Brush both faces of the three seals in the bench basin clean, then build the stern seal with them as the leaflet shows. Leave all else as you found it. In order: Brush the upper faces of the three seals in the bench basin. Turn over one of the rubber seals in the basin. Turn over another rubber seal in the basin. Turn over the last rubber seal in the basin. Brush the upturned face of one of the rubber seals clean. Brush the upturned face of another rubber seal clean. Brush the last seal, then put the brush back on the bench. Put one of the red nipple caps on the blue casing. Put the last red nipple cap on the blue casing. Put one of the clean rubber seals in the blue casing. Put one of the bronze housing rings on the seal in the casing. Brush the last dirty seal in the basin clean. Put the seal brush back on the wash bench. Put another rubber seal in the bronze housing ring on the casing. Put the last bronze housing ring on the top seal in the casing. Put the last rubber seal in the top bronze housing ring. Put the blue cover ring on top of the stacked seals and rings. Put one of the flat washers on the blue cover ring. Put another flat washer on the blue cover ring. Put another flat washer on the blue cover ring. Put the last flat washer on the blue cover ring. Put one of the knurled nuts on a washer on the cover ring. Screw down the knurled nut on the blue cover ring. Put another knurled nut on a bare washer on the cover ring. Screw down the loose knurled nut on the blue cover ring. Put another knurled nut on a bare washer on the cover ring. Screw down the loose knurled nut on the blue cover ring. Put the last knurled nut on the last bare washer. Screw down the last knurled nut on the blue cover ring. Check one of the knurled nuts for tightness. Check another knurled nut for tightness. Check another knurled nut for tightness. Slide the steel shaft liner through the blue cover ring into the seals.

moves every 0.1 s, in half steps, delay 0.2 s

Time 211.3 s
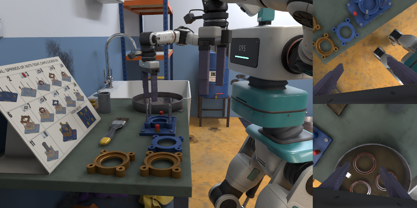C516 R490572524501600500460500592088e532503585 L539542427500600500552500585128e567489359

R500520497
R501538499
R503546500499500501500
R500544500
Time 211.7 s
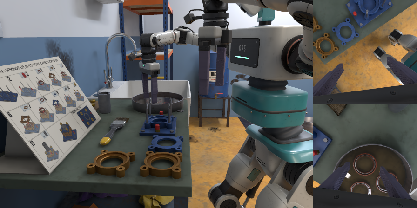C516 R490575523500600500459500591088e532503585 L539542427500600500552500585128e567489359

R500530500
R500514500
hold
hold
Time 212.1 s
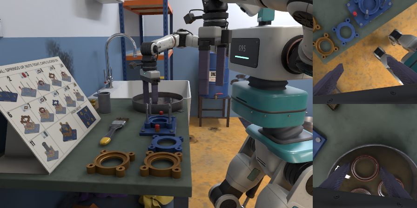C516 R490583523500600500459500591088e531506585 L539542427500600500552500585128e567489359

R500500500500500500485
hold
hold
hold
